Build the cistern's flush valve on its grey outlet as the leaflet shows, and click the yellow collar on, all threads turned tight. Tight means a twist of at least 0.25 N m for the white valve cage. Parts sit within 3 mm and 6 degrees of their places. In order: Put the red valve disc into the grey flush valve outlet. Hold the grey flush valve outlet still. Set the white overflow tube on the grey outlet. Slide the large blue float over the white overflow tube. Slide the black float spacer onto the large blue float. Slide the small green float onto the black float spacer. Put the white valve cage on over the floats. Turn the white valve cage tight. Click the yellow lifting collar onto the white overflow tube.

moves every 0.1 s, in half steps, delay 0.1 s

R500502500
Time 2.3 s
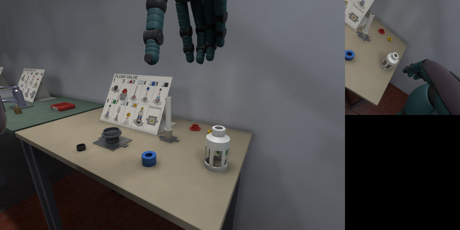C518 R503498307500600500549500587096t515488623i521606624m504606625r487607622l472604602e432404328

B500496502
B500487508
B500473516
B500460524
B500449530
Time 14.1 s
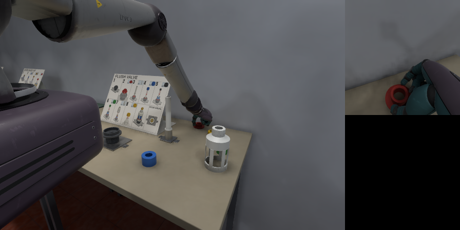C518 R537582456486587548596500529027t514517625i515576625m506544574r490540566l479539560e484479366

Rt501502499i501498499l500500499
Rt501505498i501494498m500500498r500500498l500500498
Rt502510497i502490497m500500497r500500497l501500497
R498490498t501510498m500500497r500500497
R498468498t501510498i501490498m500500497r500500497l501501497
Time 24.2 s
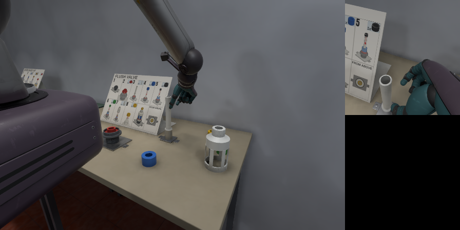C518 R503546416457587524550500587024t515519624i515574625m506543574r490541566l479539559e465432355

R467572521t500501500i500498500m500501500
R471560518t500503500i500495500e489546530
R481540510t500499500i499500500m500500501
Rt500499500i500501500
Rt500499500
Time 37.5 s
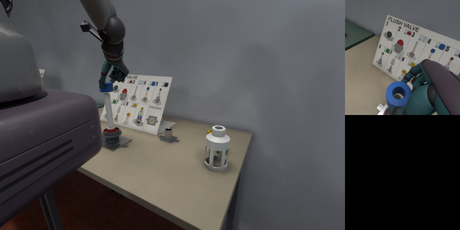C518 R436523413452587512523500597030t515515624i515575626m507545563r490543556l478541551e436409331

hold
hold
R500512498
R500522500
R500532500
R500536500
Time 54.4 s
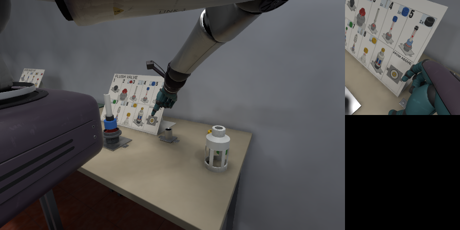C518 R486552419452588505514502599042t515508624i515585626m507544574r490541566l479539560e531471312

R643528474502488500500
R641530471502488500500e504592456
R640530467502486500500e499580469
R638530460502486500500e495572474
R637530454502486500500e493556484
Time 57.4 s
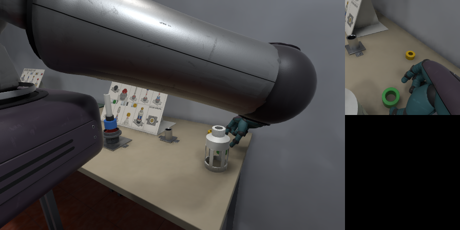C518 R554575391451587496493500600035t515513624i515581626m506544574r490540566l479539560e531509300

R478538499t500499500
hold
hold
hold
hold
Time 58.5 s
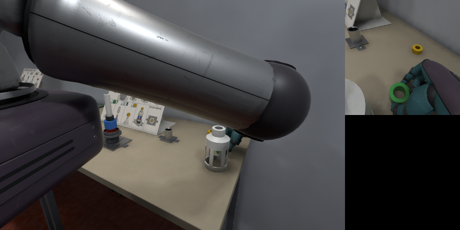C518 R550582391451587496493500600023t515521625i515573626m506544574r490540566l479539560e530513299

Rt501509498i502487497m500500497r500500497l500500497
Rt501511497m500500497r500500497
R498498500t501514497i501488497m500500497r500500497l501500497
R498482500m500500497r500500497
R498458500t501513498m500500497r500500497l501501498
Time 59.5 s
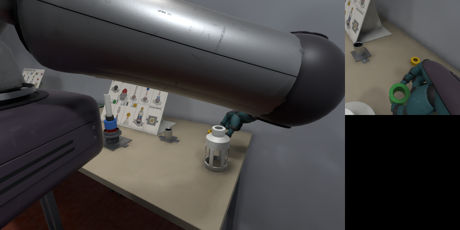C518 R547566392451587497494500600022t515520624i515571626m506544566r490540558l479540553e533506293

R398410517500510502500e510446445
R379426521500512502500m500501498r499501499l500501499e508450455
R371436521502512500500e506450462
R366438522502510500500e506440481
R366440522502510500500r500502499l500501500e505436489
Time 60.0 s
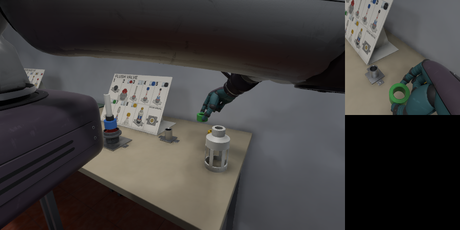C518 R527548396451587500501500600023t515520624i515571626m506545563r490542557l478541551e535494283

R366440524500508502500e505428503
R366442522500510502500e501420515
R366440524500510502500e498410528
R364440524500510500500e492396537
R366440524500508500500
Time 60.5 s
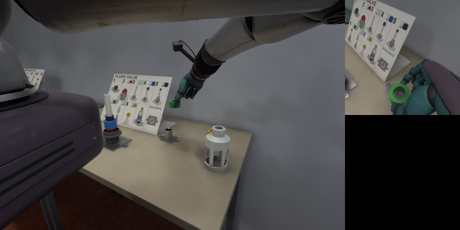C518 R501536401451587503508500600023t515520624i515571626m506545563r490543556l478542551e536479284

R364444524502510500500
R364450524502512500500
R362456523502512500500e441348583
R360464523500512502500e417340597
R360474523500510502500e391338607
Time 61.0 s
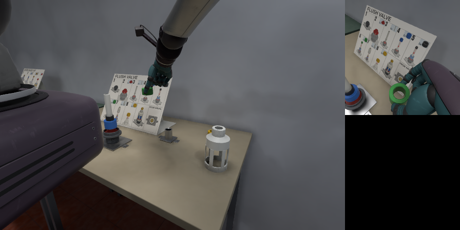C518 R475526406452587508515500599023t515520624i515571626m506545563r490543556l478542551e530453296

R379484521e373348601
R400492515500506502500t502512498e357362592
R420500511e328366585
R430498509e315382576
R425498514502504500500e313406570
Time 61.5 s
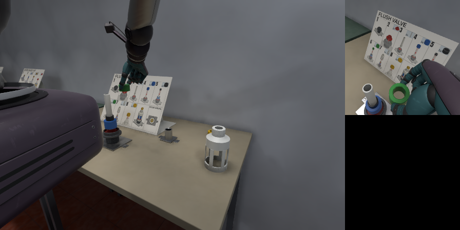C518 R453524410451587508519501598023t515520624i515571626m506545563r490543556l478542551e506424316

R414500518502506500500e322434564
R412506520502508498500e344458556
R422508518e374476542
R446506511502506498500e412488528
R470504506e450494514
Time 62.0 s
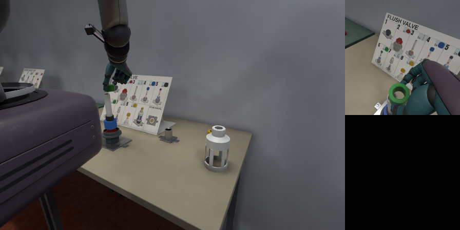C518 R437525413451587511522500597023t516520624i515571626m506545563r490543556l478542551e473411329

Re476496507
R496502499
R498502498
hold
hold
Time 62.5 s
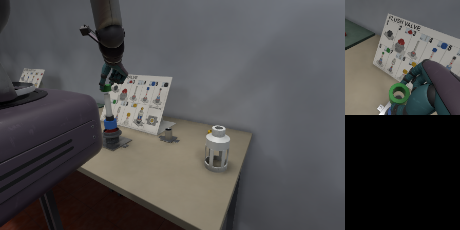C518 R435525414452587512524500597023t516520624i515571626m506545563r490543556l478542551e467410331

R501512496
R501522496
R501532496
R500534498
R502542498
R500554498
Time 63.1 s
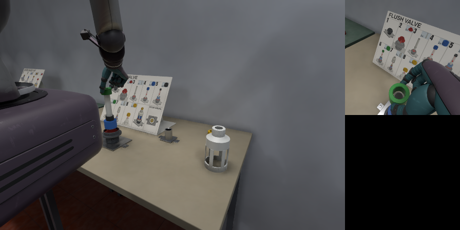C518 R435529414452587512524500597023t516520624i515571626m506545563r490543556l478542551e466412334

R500572498
R500588498
R500590498
R500580498
R500562498
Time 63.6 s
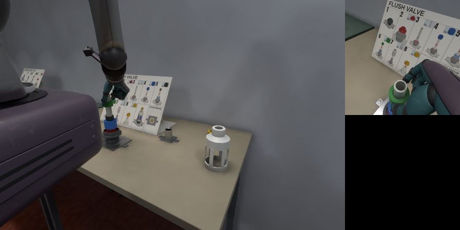C518 R435542414452587512524500597023t516520624i515571626m506545563r490543556l478542551e463419344

R500546498t501510499i501491498
Rt500503500i500497500
Rt500499500i500501500
R500504498500500500500t500497500i500503500
R500504498t500495500i500505500
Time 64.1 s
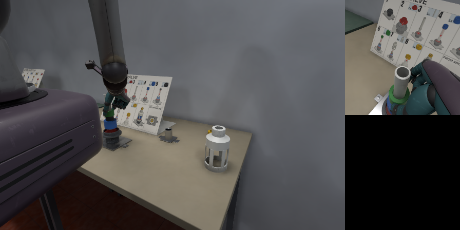C518 R435551414452587512524500597025t515519625i515572626m506545563r490543556l478542551e462425350

Rt500493500i500509500m500499505r500498503l501498502
Rt500497500i500506500m500498507r500499503l501497503
Rm500499508r500498506l500498505
Rm500500506r500499504l500499504
Ri500499500m500501504
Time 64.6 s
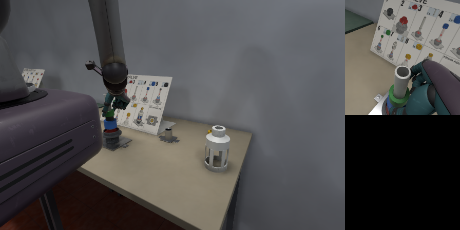C518 R435551414452587512524500597034t515513625i515580626m506543570r490542560l478539554e462426351

Rr500500502l501500502
Rm500500501r500500502l501500502
Rm500500501r500500502
Rr500500502l500500502
hold
hold
Rr500499501
R502500498
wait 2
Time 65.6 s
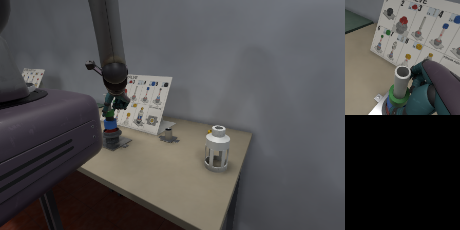C518 R435551414452587512524500597033t515513625i515580626m506544574r490540566l478539560e462426351

hold
R518490494e508490490
R539480488
R572466479
R595458469500498498500t500495500i500506500
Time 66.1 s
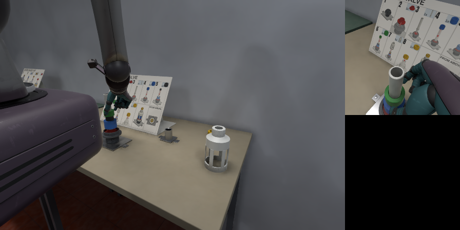C518 R438549413452587512524500597033t515513625i515580626m506544574r490540566l478539560e463425349

R616462458498492491500t500493500i500507500
R624470449497486485500e584470426
R631480443496480479500i500502499e577476427
R632486439495480476500e564478432
R634488437497480477500e551480437
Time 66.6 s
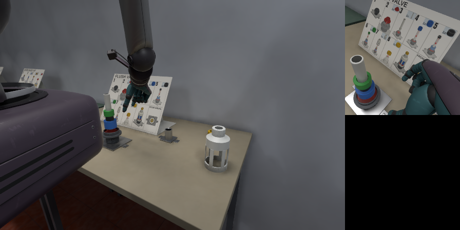C518 R458543406457590508518500598043t515507625i515586626m506544574r490540566l478539560e478419337

R635488435497480477500e536482448
R635488435497478477500e524484456
R635488435497478477500
R635488435499478477500
R633490435499480477500
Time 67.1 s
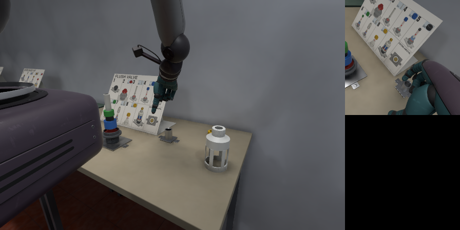C518 R488540392472596501503499600044t515507625i515586625m506544574r490540566l478539560e486415327

R633490435499480477500
R633490435501480478500
R633488435501480478500
R631490434503480478500e534508475
R626490437503480478500e536512475
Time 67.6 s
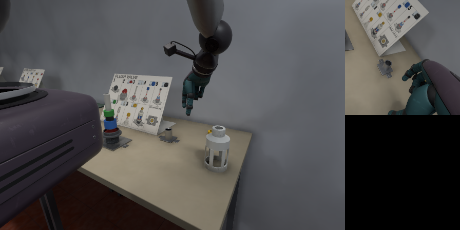C518 R515538380487599499489500599044t515507625i515586625m506544574r490540566l478539560e490415322

R619492442502482480500e538514476
R599492452501486484500
R574494463501490488500
R542498476502494492500
R521500488501496496500
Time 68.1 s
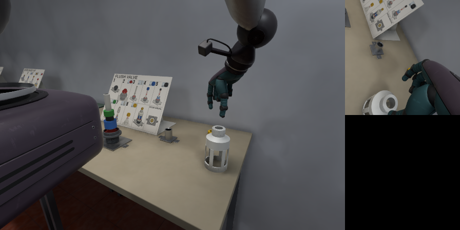C518 R536536370499600500479500598044t515507625i515586625m506544574r490540566l478539560e496417318

hold
hold
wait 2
Ri500501501m500500501
Rt499496500i502506501m499501511
Rt499489500i505513500m498512533
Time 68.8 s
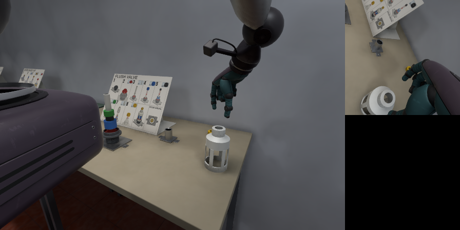C518 R537536369500600500477500597044t515506625i515588626m506544575r490540566l478539560e497417317

Rt500484499i506515499m499541546
Rt500486498i507512498m501555536
Rm502548516
Rt500497499m501527502
hold
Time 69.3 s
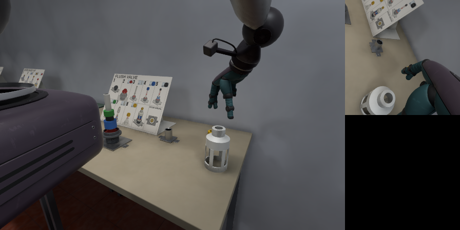C518 R537536370500600500477500597096t515488623i524602626m506600626r490540566l478539560e497417317

hold
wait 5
R500522500t500510501i500497499m500493500
R500544500t500517501i500491499m500487500
R502570502t500515501m500487500
R503584503t500513500i500489500m500487500
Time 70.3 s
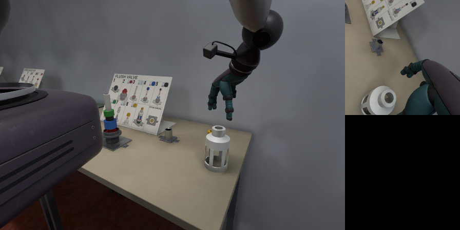C518 R537538370500600500477500597086t515497624i524596626m506600625r490540566l478539560e498419318

R503582503t500507500i500494500m500488500
R502570502t500506500i500494500m500495500
R500546500i500495500m500495500
Rt500504500i500498500m500499500l500500499
Rt500501500i500497500m500497500l501500500
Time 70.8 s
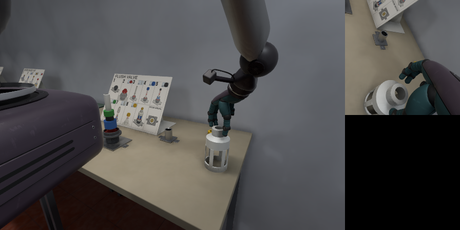C518 R538552370499600500477500597060t515510624i524586625m506585625r490540566l478539560e506427321

Rt500504500i500497500r500500499
Rt500499500i500499500r500501500
hold
Rt500505500i500494500m500494500
Rt500512500i500488500m500488500
Ri500488500m501488500
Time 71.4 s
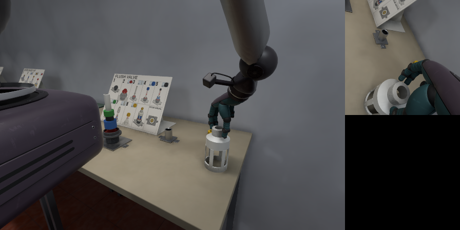C518 R538553370500600500477500597048t515515624i524579625m506579625r490541566l479539560e507428321

Rt500501500i500499500m500499500
Rt501507498i499498499m500499499r500500498l500501499
Rt502515497i499494499m500496498r500500497l500500497
R498498500t502519495i499491498m500492497r500500497
R496480499t501517496i499490498r500500497l501500497e492484490
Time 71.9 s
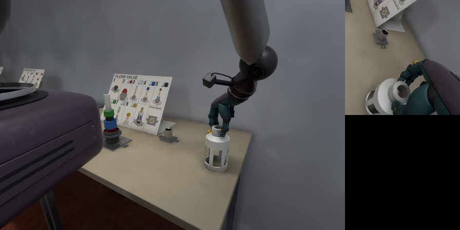C518 R538553370500600500477500597036t515523624i524574625m506573625r490541564l479539558e507428321

R494458501500498500500t501518496i499488498m500490498r500500497
R480438508500492500500r500500497l501501498
R460428516500482500500r500500497l500500498
R435428527500468500500l500500498
R413430534500458500500r500501497l500500498
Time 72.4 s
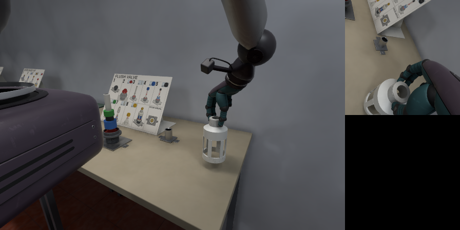C518 R535544372500600500472500596035t515522624i524572625m506572625r490540560l479539554e502423320

R397430541500452500500
R388432545500450500500e436460502
R385434547500452500500r499501498l500501499e439464499
R388436545500452500500e445468500
R397442541500452502500
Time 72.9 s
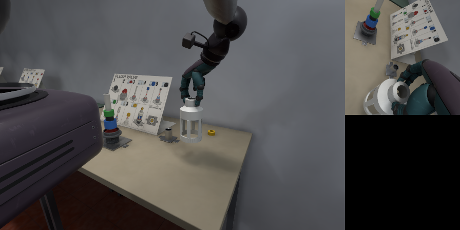C518 R515530380500600500443500582035t515522624i524572625m506571625r490542557l479540552e490414321

R404448536500450502500r500501499l500501499
R404450536500450500500
R399448539500448500500
R393444542500448500500
R390444544500448500500
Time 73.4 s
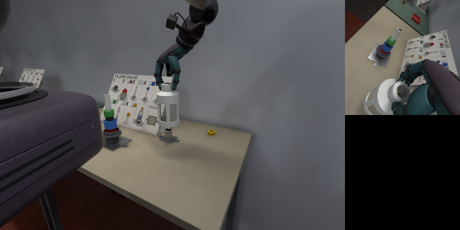C518 R495519388500600500419500559035t515522624i524572625m506571625r490543556l478541551e480410322

R390444546500448500500e466494513
R388442545500448500500e470498514
R388442545500448502500
R388442545500448502500
R388442545500448500500
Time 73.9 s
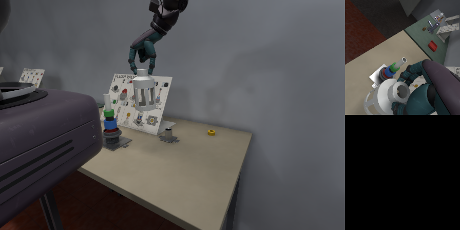C518 R473508398500600500404500527035t515522624i524572625m506571625r490543556l478541551e473409325

R388442543500448500500
R388442543500448500500
R390444544500448500500
R395448542500448500500
R402452538500450500500e450526552
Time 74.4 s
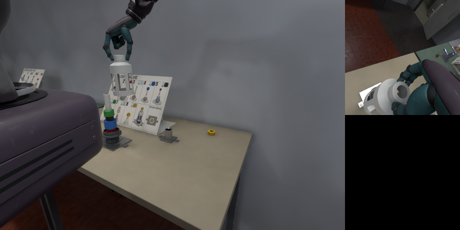C518 R451496407500600500400500491035t515522624i524572625m506571625r490543556l478541551e467411332

R415470533500456502500e445528554
R427490527500462502500e448530550
R444512521500470500500e458530544
R460526516500476500500e463526537
R476524509e474518525
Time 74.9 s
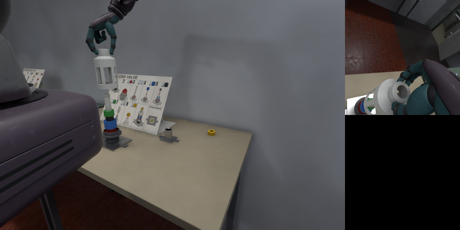C518 R436493413500600500407500464035t515522624i524572625m506571625r490543556l478541551e458416342

hold
R496506499
hold
hold
R503522497t503519495
